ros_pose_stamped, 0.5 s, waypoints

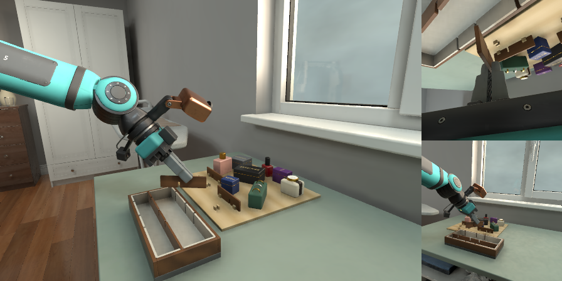R 753 41 102, 62 -17 -77, 26 96 0, 3. Camera 685 -452 297, 24 94 -23, 97 -26 -3
pose: {position: {x: 0.7525, y: 0.0409, z: 0.1020}, orientation: {x: 0.125, y: 0.932, z: -0.044, w: 0.338}}
gripper: {position: 0.0028}

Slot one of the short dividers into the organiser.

pose: {position: {x: 0.7205, y: -0.0164, z: 0.0907}, orientation: {x: -0.065, y: 0.941, z: 0.024, w: 0.331}}
gripper: {position: 0.0000}
